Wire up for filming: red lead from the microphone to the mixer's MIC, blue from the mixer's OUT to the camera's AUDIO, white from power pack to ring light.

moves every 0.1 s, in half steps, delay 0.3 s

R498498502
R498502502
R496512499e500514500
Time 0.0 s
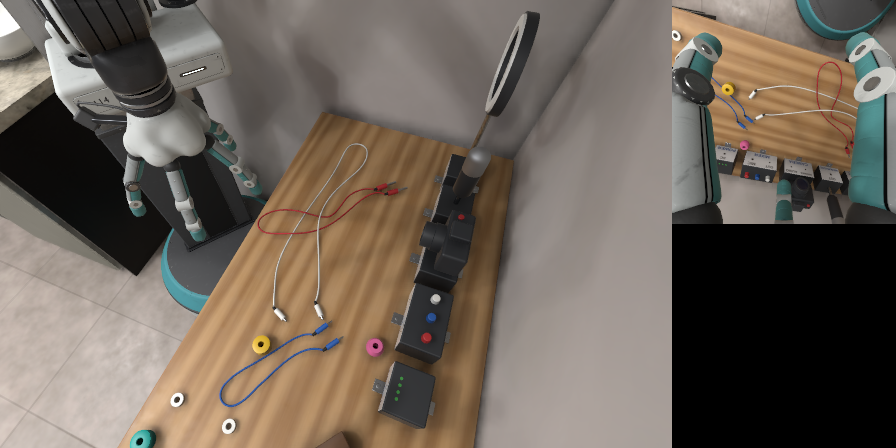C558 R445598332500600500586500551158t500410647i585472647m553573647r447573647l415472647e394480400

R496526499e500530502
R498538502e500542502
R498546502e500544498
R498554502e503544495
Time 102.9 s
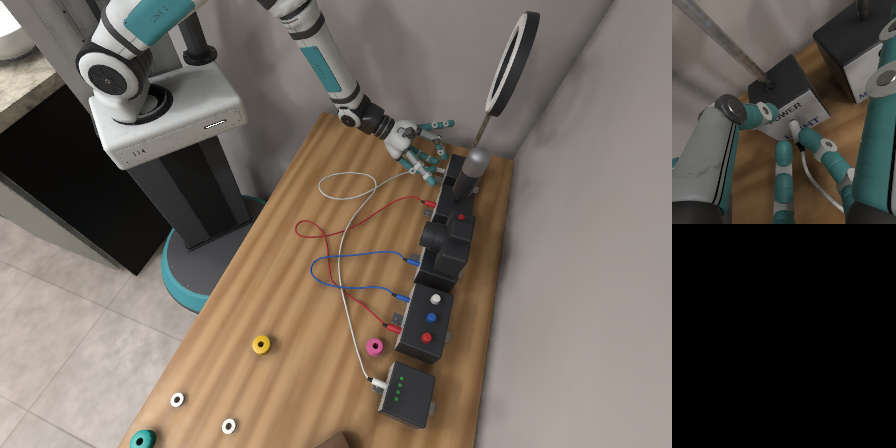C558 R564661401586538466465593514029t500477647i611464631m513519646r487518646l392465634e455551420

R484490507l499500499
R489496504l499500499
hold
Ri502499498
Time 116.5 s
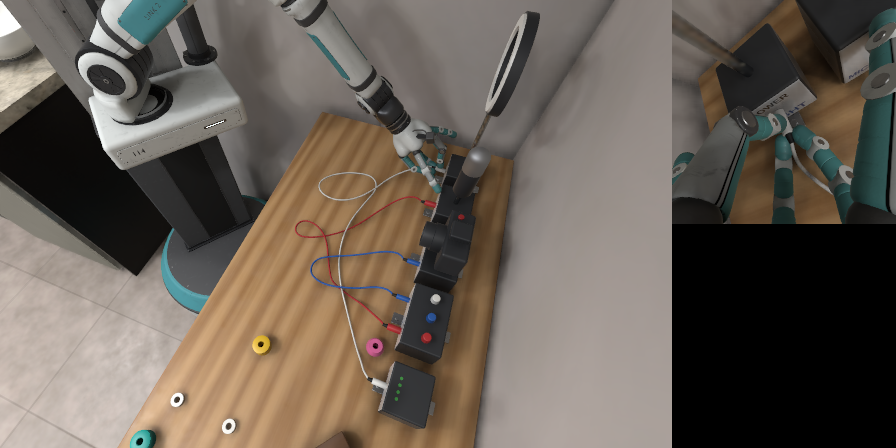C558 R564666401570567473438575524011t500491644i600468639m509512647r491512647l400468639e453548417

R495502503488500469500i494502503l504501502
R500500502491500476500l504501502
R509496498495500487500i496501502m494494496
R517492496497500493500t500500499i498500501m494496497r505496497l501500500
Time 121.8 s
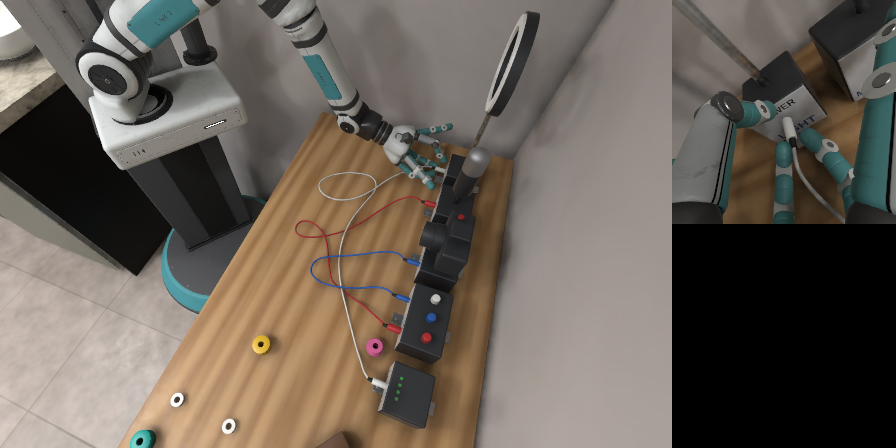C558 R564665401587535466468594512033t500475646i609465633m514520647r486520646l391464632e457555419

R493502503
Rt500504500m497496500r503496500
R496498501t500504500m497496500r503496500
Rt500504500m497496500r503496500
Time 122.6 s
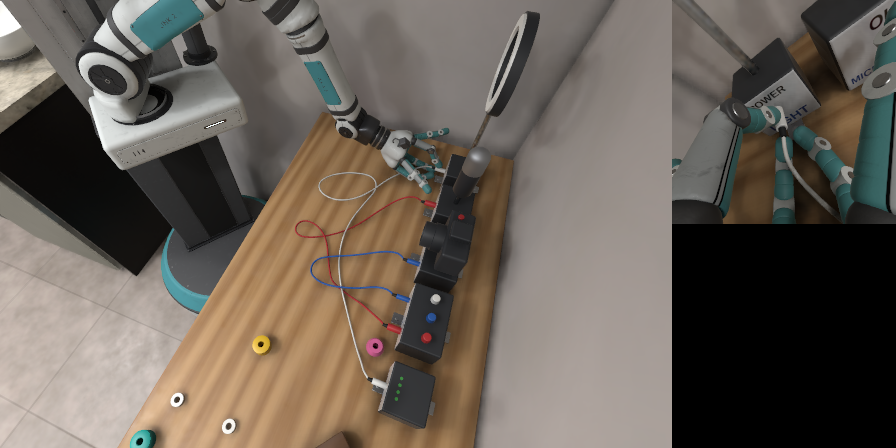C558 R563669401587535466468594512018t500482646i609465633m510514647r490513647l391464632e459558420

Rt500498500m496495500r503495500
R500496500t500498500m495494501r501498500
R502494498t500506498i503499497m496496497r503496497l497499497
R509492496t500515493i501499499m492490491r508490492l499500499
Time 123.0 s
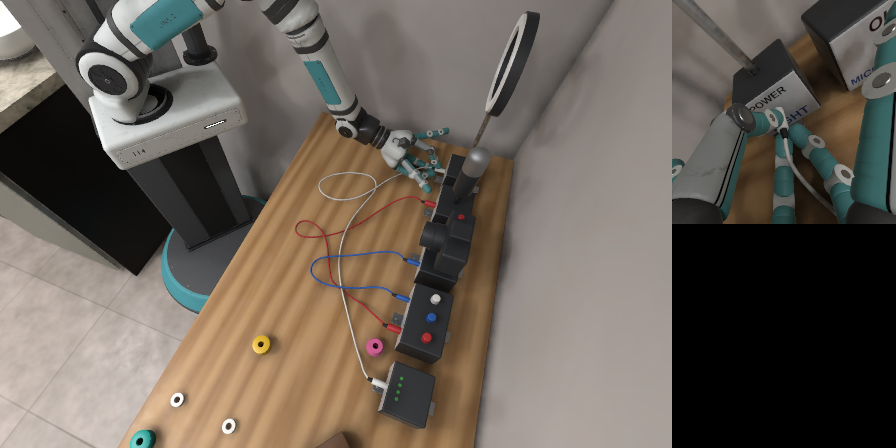C558 R563668401587535466468594512010t500485647i609465633m507509648r493510647l391464632e459557420

R513492495t500521488i498500502m488485485r512485488l502501502
R514492493t500520487i495501504m488484485r513484487l505502504
R516492491i494502505l506502504
R518490492i494502504l505502504
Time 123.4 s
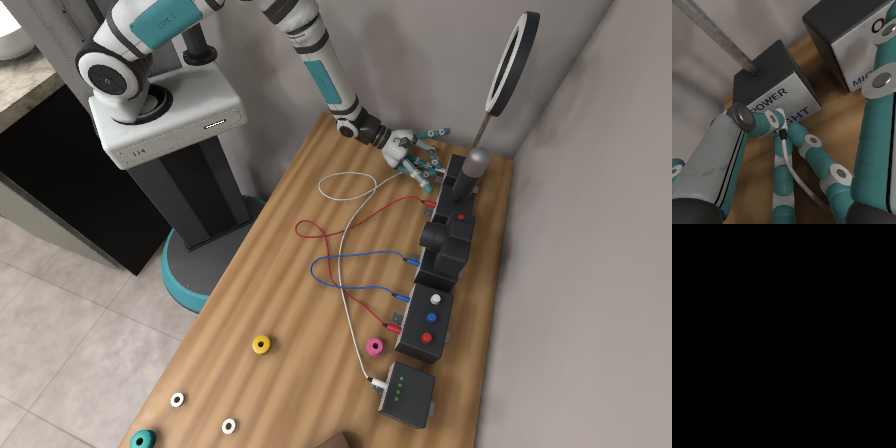C558 R564668401587535466467594512006t500488645i608465633m506508648r493508647l392465633e459557420

R520490492t500517489i496502503l506502504
R520490492t500517489i497501502m488483487l506502504
R518490492i495502503
Rl505501503
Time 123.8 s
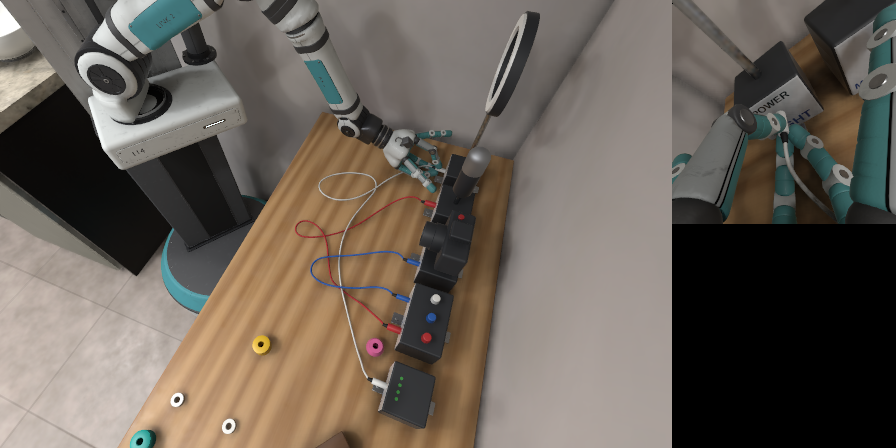C558 R564668401587535466467594512005t500490644i603466638m506509647r494509647l397467638e459557419

Ri495501503l504501502
Rt500513493i497501502m491487491r509486491
R511492494t500504497i501500500m497495497r503495497l499500499
R509494496t500499500i503499498m499500500r501500500l497499498
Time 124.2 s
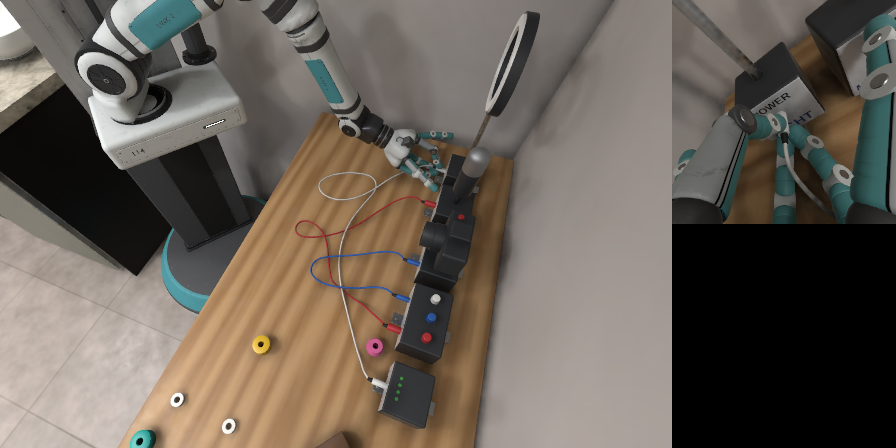C558 R565668401587536466467593512005t500490644i597469641m506509647r495510647l404469642e459557419

R505498497m500500499r500500499
R500500500t500498500m500500499r500500499
R493500503m500500499r499500499
R491500504t500496500m501502499r498501499
R487496505t500491501i505499497m504506499r495505499l494498497
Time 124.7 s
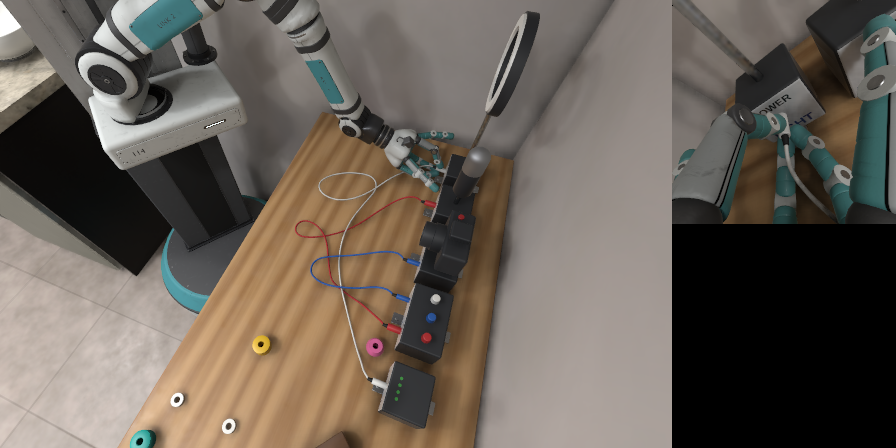C558 R565668400587535466467594512008t500489644i598468641m507511648r494512648l404469642e459557419

R482490506t500486502i509497493m507509500r493508500l490497493
R480476508t500487502i511497492m507509500r493509500l488496491
R478466507t500493501i509497493l492497493
R478458507t500498501i506498495r497503500l492497493
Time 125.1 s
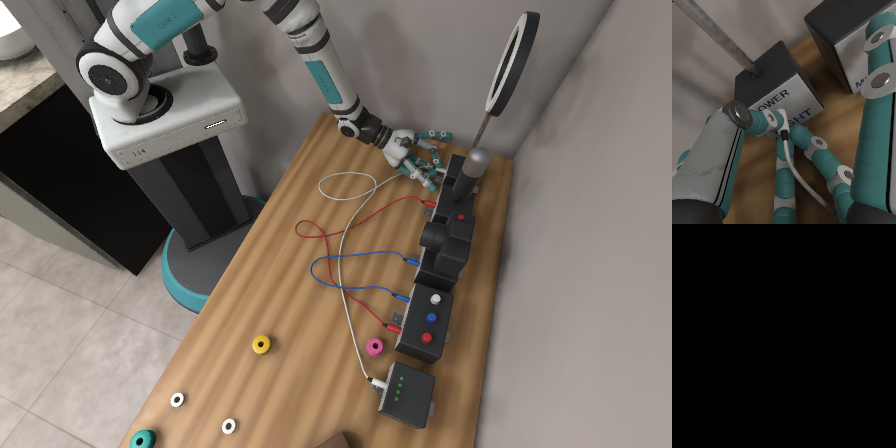C558 R564668401587535466468594512014t500485644i599468640m508512646r492513646l402468640e459557420

R480458508t500501500i503499497l493498494
R487472505t500501500l496499496
hold
Ri503499497l498499498
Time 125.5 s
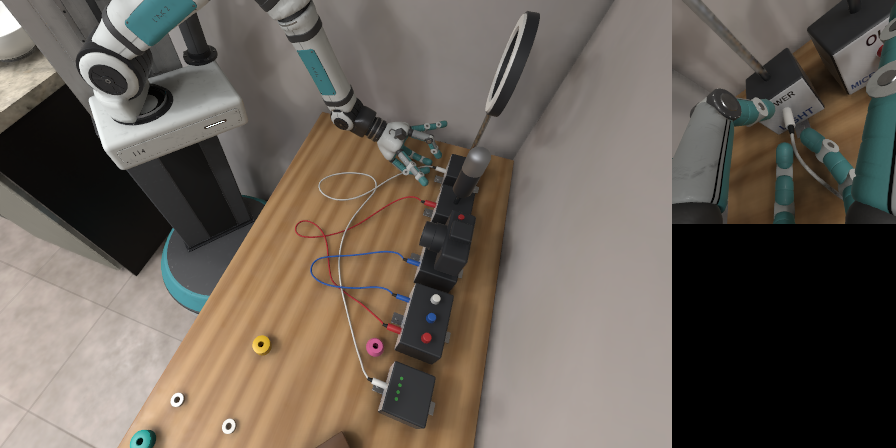C558 R560662403587534466468594512037t500473646i611464631m515521646r485522646l392465633e455551421

Rl498499498
R496494501t500498500m502502500r499502500l496499496
R482482506t500494500m504505500r497505500l498500498
R466468513t500491500m506508500r495507500l499500499
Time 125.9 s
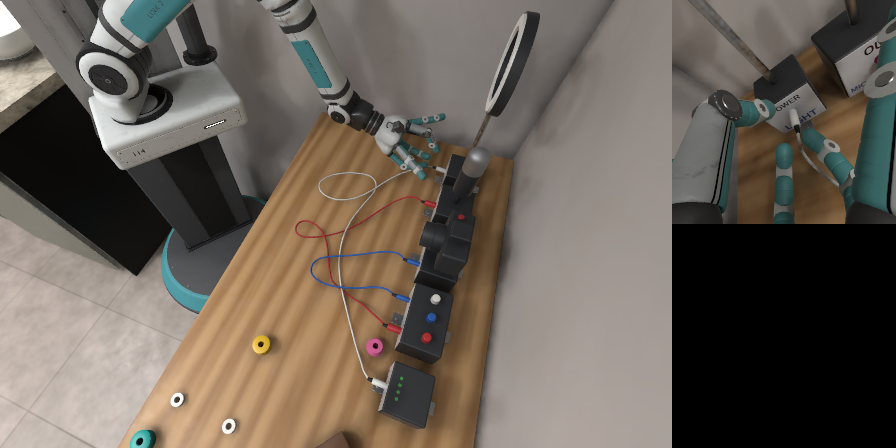C558 R558659403587535466468594512037t500473646i610464632m515521646r484522646l390464632e453548421

R451458518t500489500m507509500r493509500
R446452521t500489500m507510500r493509500
R451456518t500489500m507510500r493510500
R462464514t500489500m507510500r493510500
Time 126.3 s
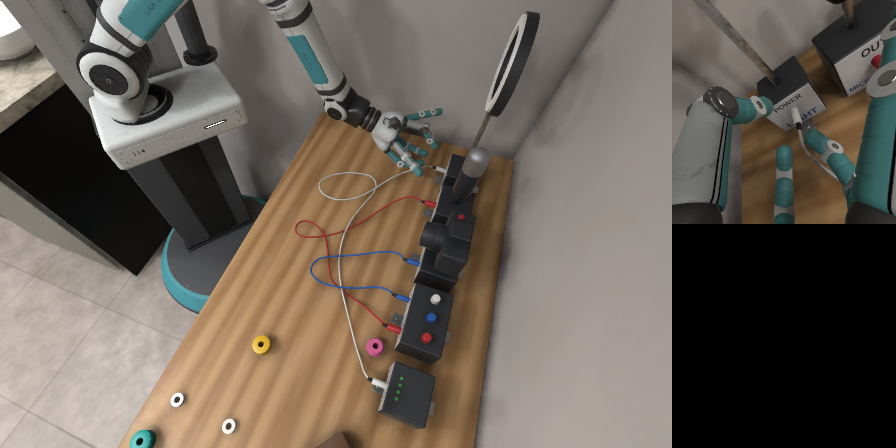C558 R555655405587535466468594512047t500468646i612464630m518525646r482525646l387464629e450545422

R478480507t500489500m507510500r493510500
Rt500489500m507509500r493510500
Rt500489500m507510500r493510500
Rt500489500m507510500r493510500
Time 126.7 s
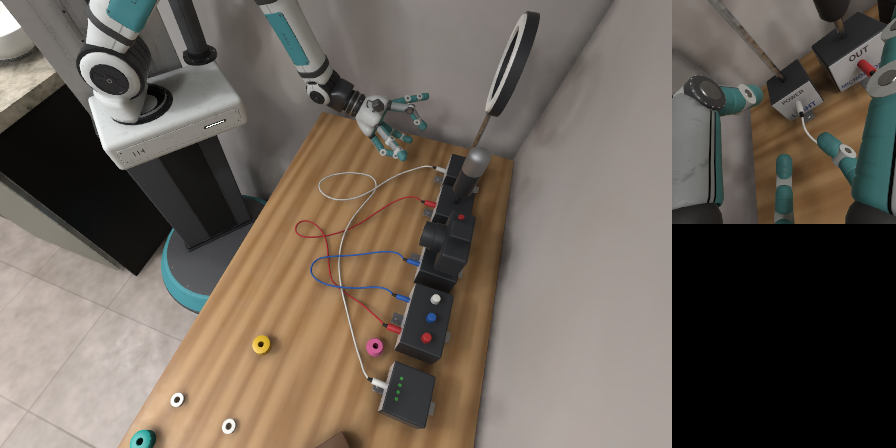C558 R545647408588534466468594513074t500454646i612464630m527537646r474536647l387464629e441536423

Rt500488500m507510500r493510500
Rt500488500m507510500r493509500
Rt500488500m507509500r493509500
Rt500489500m507509500r493509500
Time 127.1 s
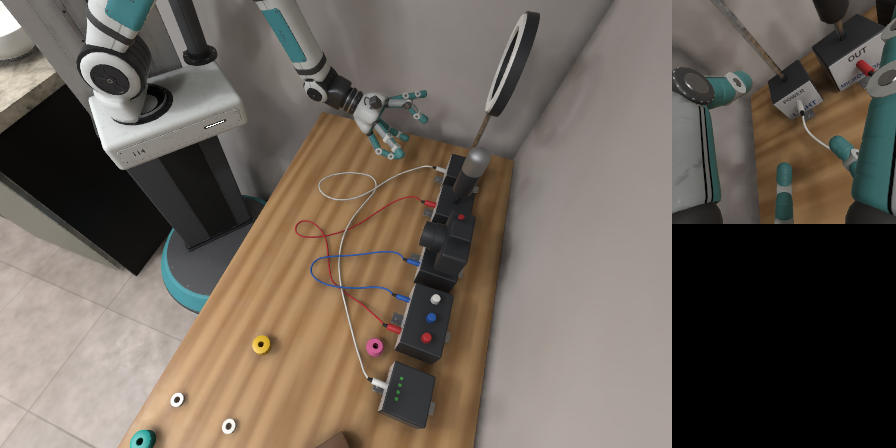C558 R544646409587535466468594512098t500443646i612464630m534546647r467546647l387464629e440535424

Rt500489500m507509500r493510500
Rt500490500m507510500r493510500
Rt500489500m507510500r493510500
Rt500490500m505508500r494507500
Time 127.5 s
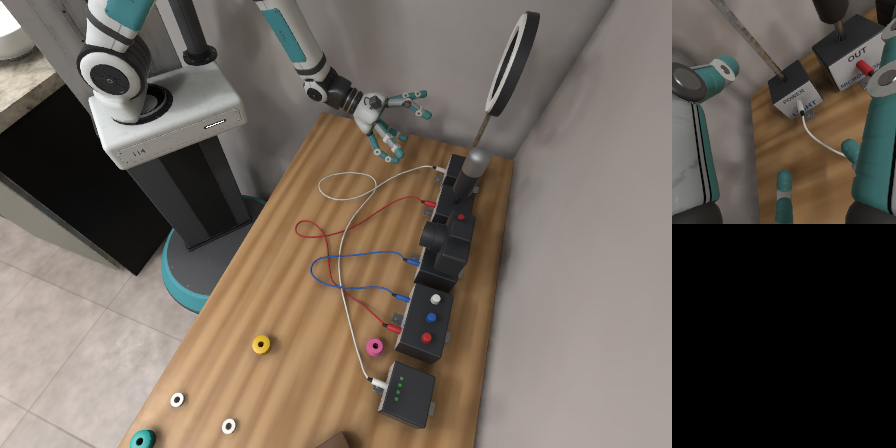C558 R544646409587535466468594512131t500426647i612464630m543559647r457559647l387464629e440535424

Rt500495500m503504500r497504500
Rt500498500
hold
hold
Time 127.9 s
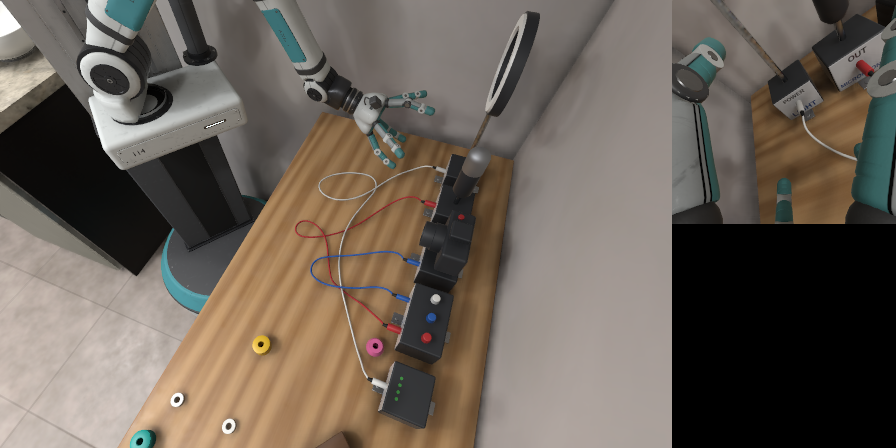C558 R544646409587535466468594512157t500414647i612464630m551570647r449570647l387464629e440535424

hold
hold
hold
hold
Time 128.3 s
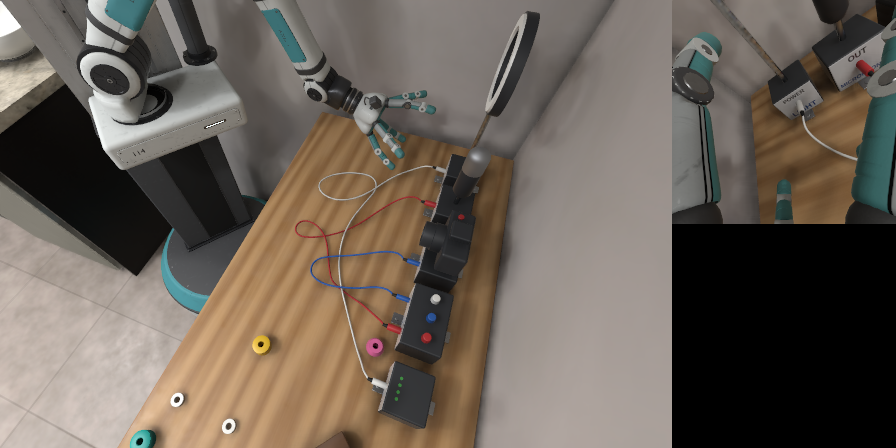C558 R544646409587535466468594512158t500410647i612464630m553573647r447573647l387464629e440535424

done
